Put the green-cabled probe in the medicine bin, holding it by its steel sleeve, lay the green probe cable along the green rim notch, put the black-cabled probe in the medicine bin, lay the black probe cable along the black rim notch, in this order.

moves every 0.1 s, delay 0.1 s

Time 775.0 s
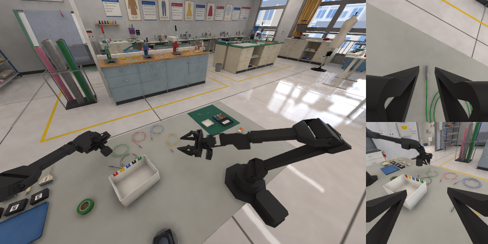C540 R495615347406531516519508598066 L366658379469586541560484578025

L506508511504498499500
L508513512504498499500
L506514509
L502513507503500500500
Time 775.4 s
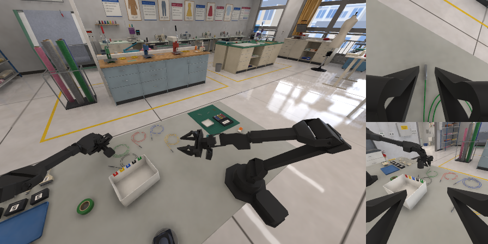C540 R495615347406531516519508598066 L367664381468585541558483580025

L500510505502500500500
L499508503
L498504503
hold
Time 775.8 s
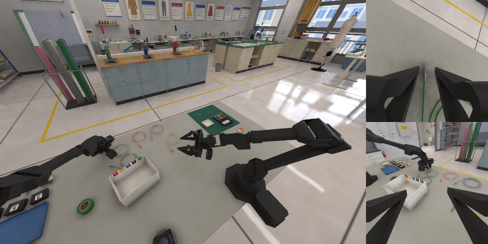C540 R495615347406531516519508598066 L367668381468585542558482580026

hold
L498500503501500500474
hold
hold
hold
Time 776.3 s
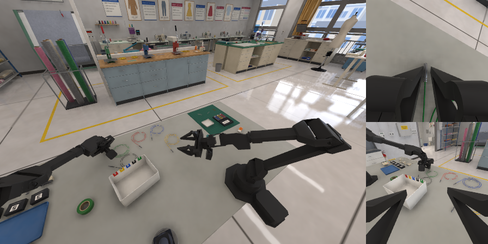C540 R495615347406531516519508598066 L367668381468585542558483580005

hold
hold
hold
hold
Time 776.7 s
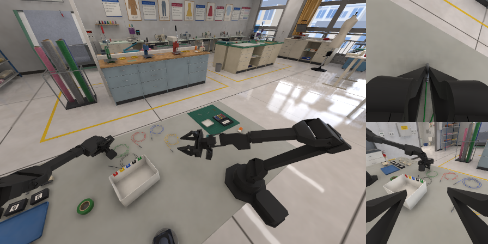C540 R495615347406531516519508598066 L367668382468585542558483580004

L501484502503500499500
L502470501504499499500
L505456497505497497500
L510443494507493494500
L519439492511484487500
L528446489514476480500
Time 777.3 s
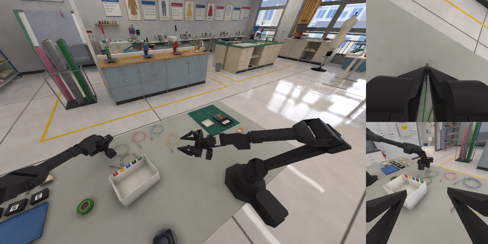C540 R495615347406531516519508598066 L368661380469585542553479582004

L536456486516467472500
L542463485516462468500
L544467484516458465500
L545468484515457464500
